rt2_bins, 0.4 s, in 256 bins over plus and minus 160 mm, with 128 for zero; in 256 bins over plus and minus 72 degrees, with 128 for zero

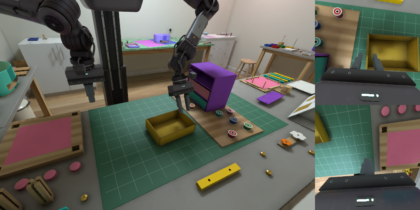R 357 -197 162, 0 0 -100, -10 -100 0, 0. L 475 169 73, 49 0 -87, -3 -100 -1, 31. Base. Camera 871 -225 455, -70 44 -56, 50 87 5

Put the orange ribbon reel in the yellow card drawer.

0 128 128 128 128 128 128 255 129 130 148 146 150 95 154 128 128 128
